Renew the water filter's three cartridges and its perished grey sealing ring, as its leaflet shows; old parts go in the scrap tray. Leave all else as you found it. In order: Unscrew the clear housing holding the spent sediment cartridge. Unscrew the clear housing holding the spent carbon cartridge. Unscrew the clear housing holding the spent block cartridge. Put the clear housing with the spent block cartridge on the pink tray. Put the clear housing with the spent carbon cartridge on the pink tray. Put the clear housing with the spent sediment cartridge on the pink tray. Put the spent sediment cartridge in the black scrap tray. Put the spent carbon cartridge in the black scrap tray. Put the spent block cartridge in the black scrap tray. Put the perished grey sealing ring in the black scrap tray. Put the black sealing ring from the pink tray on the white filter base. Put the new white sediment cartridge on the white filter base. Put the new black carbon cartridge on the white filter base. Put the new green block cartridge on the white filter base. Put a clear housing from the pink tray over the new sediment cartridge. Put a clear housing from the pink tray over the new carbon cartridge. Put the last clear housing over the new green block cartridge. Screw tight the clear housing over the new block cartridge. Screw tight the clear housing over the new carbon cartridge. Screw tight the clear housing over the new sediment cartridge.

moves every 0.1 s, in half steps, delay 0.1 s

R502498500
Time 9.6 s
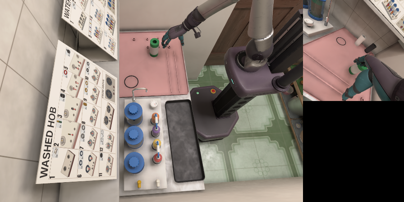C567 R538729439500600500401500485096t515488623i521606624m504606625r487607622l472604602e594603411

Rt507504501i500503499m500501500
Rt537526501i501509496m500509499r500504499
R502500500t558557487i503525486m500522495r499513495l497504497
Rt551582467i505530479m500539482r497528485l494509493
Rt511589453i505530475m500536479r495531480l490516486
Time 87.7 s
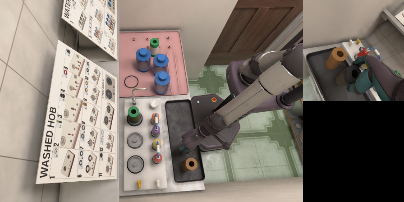C567 R553739290500600500416500446050t515512624i524577625m506577625r490542556l478542551e609608330

Re490512492
R502502502
hold
hold
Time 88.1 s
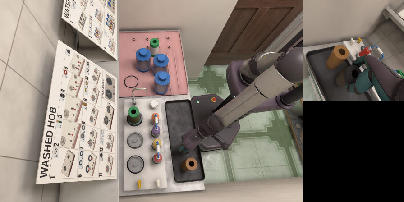C567 R553742290500600500416500446049t515512624i524577625m506577625r490542556l478542551e605610328

Rt501523496i498488498m500489497r500501500
R502494502t500508500i499496500m500496500
R502474502t500499500i500501500m500501500r500499500
R500450504t500497500i500503500m500503500r500499500
R492420508t500496500i500505500m500505500
R481404515t501485500i500517500m500517500r500499504l500498504
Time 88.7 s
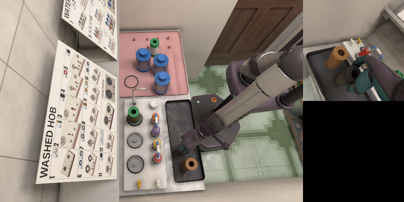C567 R553737290499600500416500446055t514510624i524580625m506579625r490542556l478542550e610607332

R453414532t501488500i500515500m500515500l500499503
R426432547t500493500i500510500r500499507l501498506
R403452560m500503500l501499502
R395462566t500501500r500500504l500500502
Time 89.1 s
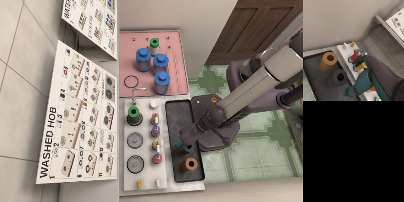C567 R544724295499600500416500446082t515498625i524595626m506595625r490540562l478540555e608601344

R393468568i499499500r500500502l500500502
R393470568r500500502l500500503
R393474566l500500502
R391478566r500500501l500500502
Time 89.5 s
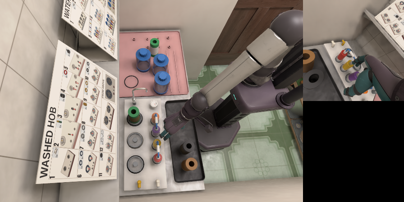C567 R528719305500600501416500446081t515499625i524594626m506595626r490540565l478540558e599601354

R389482566
R389488566
R391496566498500500500l501499500
R393506566
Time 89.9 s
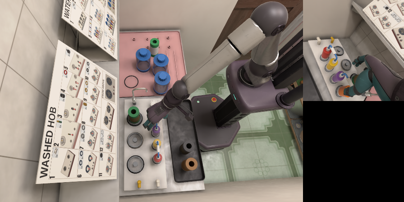C567 R506716317500600501416500446080t515499625i523594626m506595626r490540566l478540559e585607367

R395520566
R401530562
R418534555
R438528543
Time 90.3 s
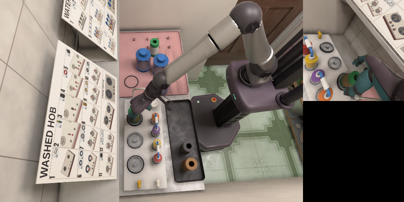C567 R488720327500600500416500445080t515499625i523594626m506595626r490540566l479539559e573616374

R465518527
hold
hold
R502498502
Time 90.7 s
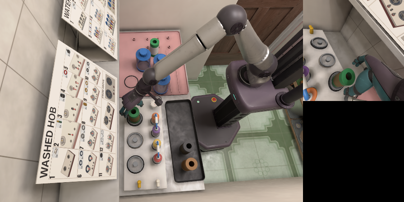C567 R482723332500600500416500445080t515499625i523594626m506595626r490540566l479539559e570619376

hold
hold
R502516502t500504500i500496500m500496500
R502532500
R502546500t500504500m500496500
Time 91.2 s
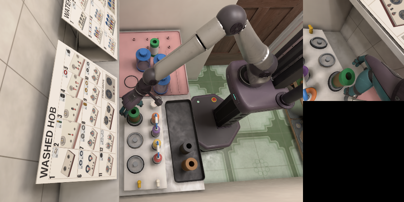C567 R482724332500600500416500446077t515501625i523592626m506593626r490540566l479539559e570619377

R502544500t500504500i500496500m500495500
R502536500t500504500m500495500
R502526502t500504500i500496500m500495500
R502514502t500504500i500496500m500495500
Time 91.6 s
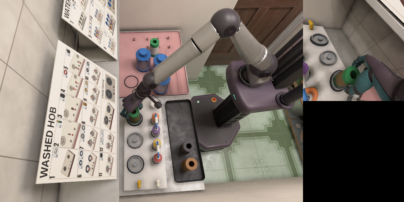C567 R482732332500600500416500446066t515506625i523587626m506587626r490540566l479539559e566623377

R502508502t500504500i500496500m500495500
Rt500504500i500496500m500495500
Rt500504500i501496500m500495500
Rt500504500i501496500m500494500
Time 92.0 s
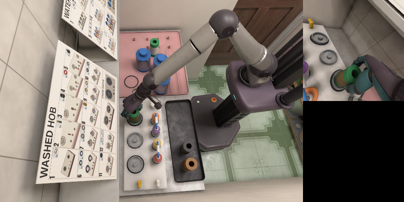C567 R482733332500600500416500446057t515510625i523583626m506581626r490540566l479539559e565624377

Rt500499500i500495500m500494500
Ri500495500m500499500
R502496500i500495500
R502474502t500501500i500499500m500498499
R506446504t501513499i499495499m500493498r500500499l500500499
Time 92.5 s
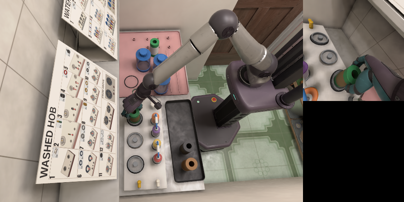C567 R482733332500600500416500446054t515509625i524578626m506578626r490540566l479539559e565624377

R517414513t501524497i499490498m500488497r500500497l500500498
R533398521t502531494i498486497m500486496l501500497
R559398536m500486496r500500497
R578408545500502500500t502530494i498483497m500484496r500500497l501501497
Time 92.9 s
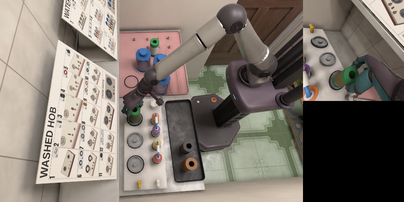C567 R485719334499600500416499446049t515512624i524577625m506576625r490540563l479539557e575614379

R596422548r500500497
R606434544r500500497l500500498
R617450529t501530494r500500497l500500498
R624466513
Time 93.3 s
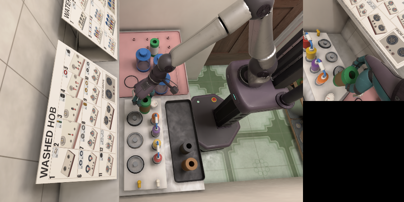C567 R499708340499600500416499446049t516512625i524577625m506575625r490540560l479540554e588605383

R625488487
R621508467r499501498l500501499
R614528447
R605542436
